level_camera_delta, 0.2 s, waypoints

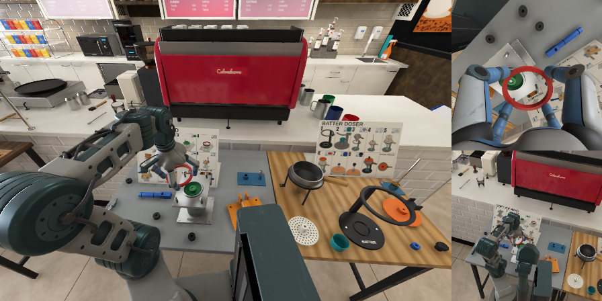R -179 491 456, 4 99 17, -7 -16 98, 96, tips 0 -56 157, 58 0 157, 0 59 157, -57 0 157. Base. Head -98 39. Camera 723, 0 64 77, 100 0 0

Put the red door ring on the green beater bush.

R537505494487512504485t500513498i480500497m500479497r520500497 B500500500 E502500
